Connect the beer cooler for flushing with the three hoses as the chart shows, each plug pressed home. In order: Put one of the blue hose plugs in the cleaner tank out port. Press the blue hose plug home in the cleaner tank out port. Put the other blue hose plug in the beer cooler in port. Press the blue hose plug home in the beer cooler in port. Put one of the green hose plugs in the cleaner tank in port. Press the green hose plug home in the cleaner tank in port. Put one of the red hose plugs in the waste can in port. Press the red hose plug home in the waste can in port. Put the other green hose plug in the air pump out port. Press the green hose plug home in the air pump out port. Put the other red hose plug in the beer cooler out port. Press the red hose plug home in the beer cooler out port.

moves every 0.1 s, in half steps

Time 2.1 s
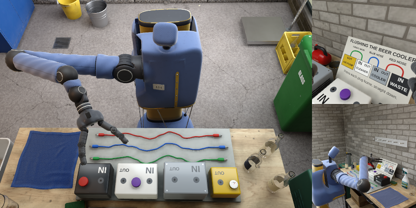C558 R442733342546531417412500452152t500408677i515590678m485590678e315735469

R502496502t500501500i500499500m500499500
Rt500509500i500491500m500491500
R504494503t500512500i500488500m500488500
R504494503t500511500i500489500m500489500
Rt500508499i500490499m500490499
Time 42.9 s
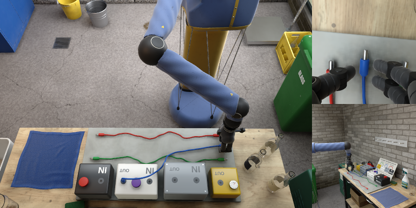C558 R583809380502600497502497400028t500474677i515524678m485524678e494677427

R503510504
R502508502
R500504502
R500502502
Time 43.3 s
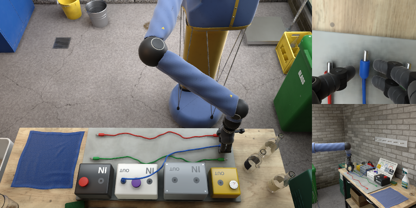C558 R583811380502600497502497400028t500474677i515524678m485524678e494678427

R500502502
R500504502
R500504502
R502498502
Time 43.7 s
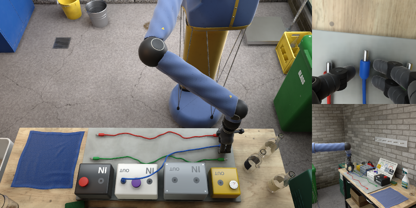C558 R583812380502600497502497400028t500474676i515524678m485524678e494679427

hold
hold
Rt500499500
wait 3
R503498504500500500500
R502500502t500503501i500496500m500495500
R502500502t500504500
Ri500495500m500495500
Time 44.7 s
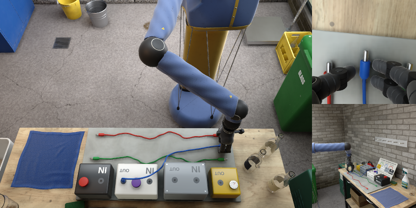C558 R583812380502600498502498400024t500475677i515522678m485521678e494679427

Rt500506500i500495500m500494500
Ri500495500m500495500
Rt500506500i500495500m500494500
Rt500506499i500495500m500494500
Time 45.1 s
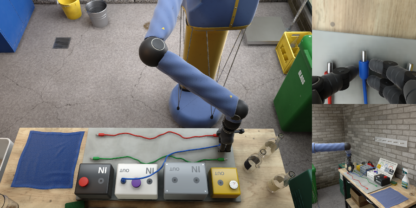C558 R583812380502600498502498400016t500478677i515517678m485516678e494679427

Rt500507499i500495500m500494500
Rt500502499i500499500m500499499
Rt500511496i500493497m500492497
Rt500520491i500486494m500485493
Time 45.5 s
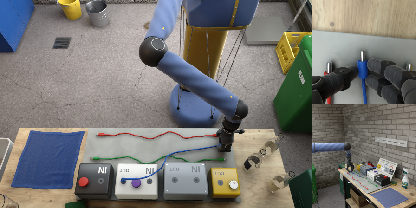C558 R583812380502600498502498400012t500480677i515514678m485513678e494679427

Rt500527488i500481492m500480491
hold
R500494502
R502488502
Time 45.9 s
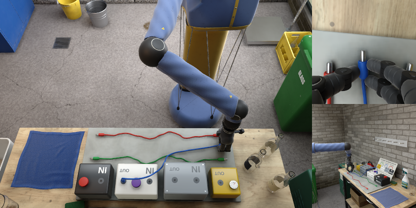C558 R583812380502600498502498400008t500482676i515514678m485512678e494679427

R502480502t500522490i500484493m500483492
R502478502t500517493i500487495m500486495
R501484504
Rm500486494
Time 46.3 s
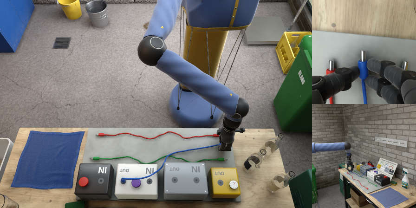C558 R583808380502600497502497400009t500482676i515514678m485513678e493677428

hold
hold
R500474502498496500500t500523490i500483493m500482492
R498450502494490501500t500524489i500482492m500481491
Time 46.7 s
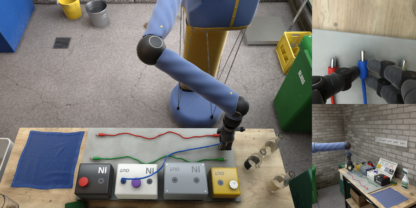C558 R582805380502600496504496400009t500482676i515514678m485512678e492676428

R492436499490480501500t500526487i500481491m500479490
R487436496486470504500t500524489i500482492m500481491
R482440490484468504500
R478442485482468505500
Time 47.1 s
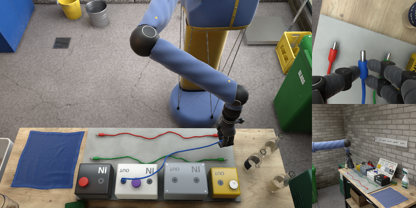C558 R579792378502599486525486404008t500482676i515514678m485512678e486667430

R473446480483468507500e470454517
R468450476483468509500
R468454474485468508500
R465454471485468508500
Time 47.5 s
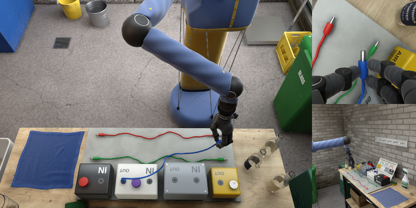C558 R572783372502597475546477414008t500482676i515514678m485512678e480657434

R463462469483470511500
R463466467484470513500e474474516
R462468463482470513500e476474516
R464468461482470513500
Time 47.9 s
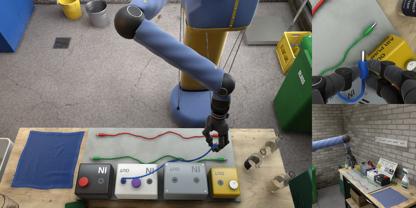C558 R563775363501593462569472433008t500482676i515514678m485512678e473650438

R462474461484470515500
R462476459484472514500
R461480457482472517500
R463482455482472517500e480492513
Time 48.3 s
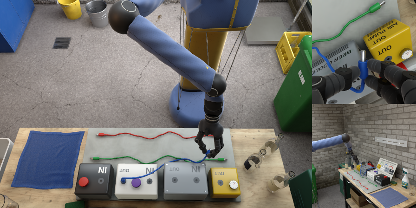C558 R554770353500587451585474454008t500482676i515514678m485512678e468647441

R464484451482472517500e485492510
R466488450483472519500t500526487i500480491m500479490e485500508
R471492452483474519500t500524488i500482492m500481491e489504506
R470494448483474519500e481524505
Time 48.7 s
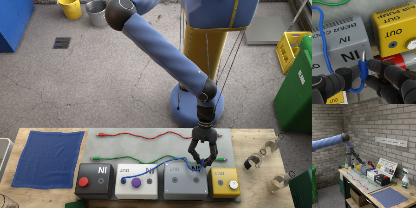C558 R546769341500581441595482475008t500482676i515514678m485512678e465645443

R474496447483474521500t500526487i500481491m500479490e476542504
R476502447483474523500e488532500
R482506446481476523500t500529486i500478490m500477489e495530497
R488506447483478521500t500532483i500476488m500475487e493544495
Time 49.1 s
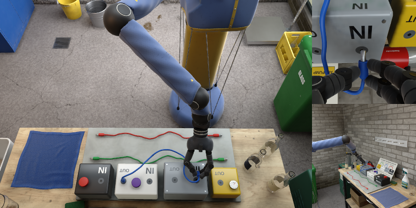C558 R541770328499573432600496495008t500483676i515514678m485512678e463651443

R493510454490486514500t500533482i500474487m500473486e497542494
R497508464495494505500
R501502482t500531484i500476489m500475488
Rt500528486i500479490m500477489
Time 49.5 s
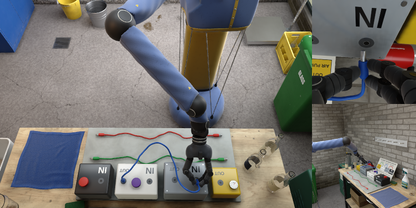C558 R540772321499571430600500499008t500483676i515514678m485512678e463657442

R503496504t500524489i500482492m500481491
hold
hold
hold
R503498508486500500500
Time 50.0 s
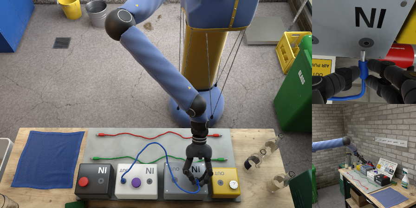C558 R540772321499571429600500499008t500483676i515514678m485512678e463657442

R504500512471502498500
R502502516465502497500t500525487i500480491m500479490e464550515
R504500516465502497500t500529485i500478490m500477489e462564516
R504502514463502497500t500531483i500476488m500474487e462572520
